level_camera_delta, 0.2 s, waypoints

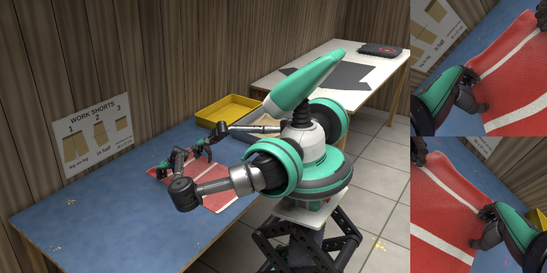R -37 1018 1555, -1 100 0, -82 0 57, 60, tips 15 9 124, 21 84 125, 4 84 125, -12 84 122, -27 84 109. L -191 1018 1387, -1 100 1, 69 1 -72, 61, tips 15 -8 124, 21 -84 125, 4 -84 125, -13 -83 121, -27 -85 110. Base. Camera 1035, -1 50 87, 100 3 0

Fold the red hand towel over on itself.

R500504500500500499481t500504500i500495500m500495500r500495500l500495500 L500504499500500500481t500495500i500505500m500505500r500505500l499498499 B500500500
